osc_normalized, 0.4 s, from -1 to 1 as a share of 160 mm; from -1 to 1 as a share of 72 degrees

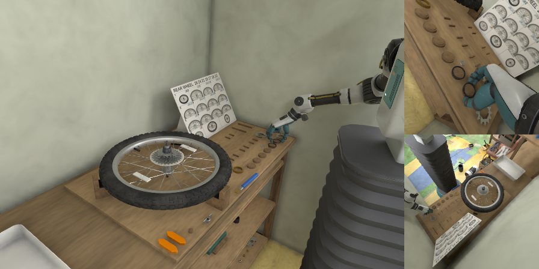R 340 -556 809, 1 1 -100, 97 24 1, 40, tips 15 19 124, 23 74 126, 6 74 125, -10 41 66, -22 39 59. Base. Camera 291 803 1477, 28 -85 -45, -94 -34 4

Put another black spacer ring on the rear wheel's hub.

[0.000, 0.000, 0.000, 0.000, 0.000, 0.000, 0.56, 0.006, 0.062, -0.016, -0.005, -0.006, -0.008, 0.000, -0.004, -0.007, 0.000, 0.000, -0.019, 0.007, -0.002, -0.017, 0.000, 0.000, 0.000]
